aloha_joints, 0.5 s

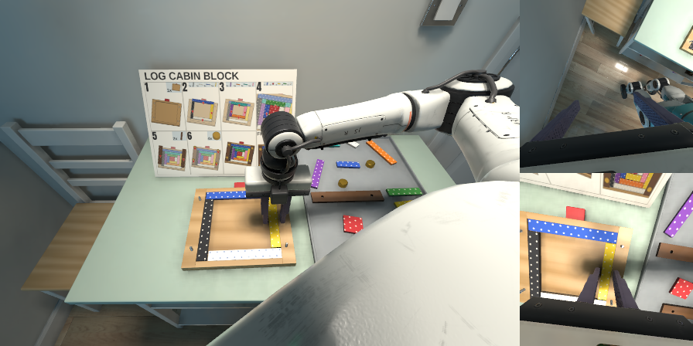R joints 72 60 -88 124 -105 84 97, 358 -239 33, 0 0 -100, -53 -85 0, 31. L joints 33 120 -10 124 126 -96 24, 260 402 307, 0 0 -100, 0 -100 0, 128. Torso joints 357. Base. Head -34 48. Camera 135 -45 524, 55 -38 -74, -56 -83 0
[0.580, 2.103, -0.170, 2.163, 2.201, -1.679, 0.428, 1.00, 1.260, 1.052, -1.540, 2.170, -1.835, 1.460, 1.686, 0.25, 0.357, 0.000, 0.000, 0.000, -0.600, 0.837]

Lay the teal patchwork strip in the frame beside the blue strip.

[0.579, 2.103, -0.169, 2.164, 2.201, -1.679, 0.428, 1.00, 1.305, 1.087, -1.495, 2.182, -1.765, 1.509, 1.704, 0.22, 0.357, 0.000, 0.000, 0.000, -0.598, 0.837]
